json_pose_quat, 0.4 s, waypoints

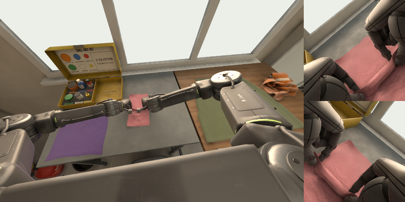R 462 -8 13, -3 16 -99, 99 17 0, 0, tips 13 31 105, 14 45 105, 5 37 55, -8 33 50, -18 33 45. L 466 80 13, -3 -15 -99, -97 24 0, 0, tips 14 -34 104, 13 -49 105, 6 -36 58, -8 -33 52, -18 -33 47. Base. Head -9 56. Camera 121 -10 596, 55 -8 -83, -15 -99 0
{"right": {"position": [0.462, -0.008, 0.013], "rotation": [0.062, -0.644, -0.761, -0.049], "gripper": 0.000, "thumb": [0.013, 0.031, 0.105], "index": [0.014, 0.045, 0.105], "middle": [0.005, 0.037, 0.055], "ring": [-0.008, 0.033, 0.050], "little": [-0.018, 0.033, 0.045]}, "left": {"position": [0.466, 0.080, 0.013], "rotation": [0.061, 0.615, -0.784, 0.050], "gripper": 0.000, "thumb": [0.014, -0.034, 0.104], "index": [0.013, -0.049, 0.105], "middle": [0.006, -0.036, 0.058], "ring": [-0.008, -0.033, 0.052], "little": [-0.018, -0.033, 0.047]}, "base": [0.000, 0.000, 0.000], "head": [-0.149, 0.981]}

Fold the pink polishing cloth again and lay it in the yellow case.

{"right": {"position": [0.463, -0.009, 0.027], "rotation": [0.061, -0.644, -0.761, -0.049], "thumb": [0.013, 0.039, 0.102], "index": [0.015, 0.038, 0.103], "middle": [0.005, 0.038, 0.054], "ring": [-0.008, 0.035, 0.049], "little": [-0.018, 0.034, 0.045]}, "left": {"position": [0.466, 0.081, 0.026], "rotation": [0.062, 0.616, -0.784, 0.048], "thumb": [0.013, -0.040, 0.102], "index": [0.014, -0.044, 0.103], "middle": [0.006, -0.036, 0.055], "ring": [-0.008, -0.033, 0.050], "little": [-0.018, -0.033, 0.045]}}
